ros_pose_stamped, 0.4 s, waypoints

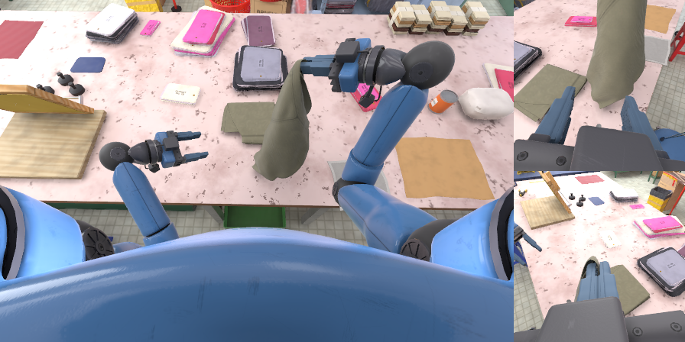R 513 -118 635, 50 76 -41, 87 -44 24, 3. L 436 181 407, 42 -78 -45, -91 -37 -21, 60. Base. Head 0 66. Camera 90 0 983, 41 0 -91, 0 -100 0
right_pose: {position: {x: 0.5135, y: -0.1178, z: 0.6352}, orientation: {x: -0.679, y: -0.492, z: -0.509, w: 0.193}}
right_gripper: {position: 0.0035}
left_pose: {position: {x: 0.4360, y: 0.1809, z: 0.4067}, orientation: {x: 0.674, y: -0.522, z: 0.478, w: 0.211}}
left_gripper: {position: 0.0596}
base: {forward: 0.0000, left: 0.0000, turn_left: 0.000}
head: {pan: 0.001, tilt: 1.152}

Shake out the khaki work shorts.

right_pose: {position: {x: 0.5131, y: -0.1179, z: 0.6359}, orientation: {x: -0.679, y: -0.491, z: -0.510, w: 0.194}}
right_gripper: {position: 0.0015}
left_pose: {position: {x: 0.4358, y: 0.1809, z: 0.4071}, orientation: {x: 0.675, y: -0.521, z: 0.478, w: 0.210}}
base: {forward: -0.0002, left: 0.0000, turn_left: 0.000}
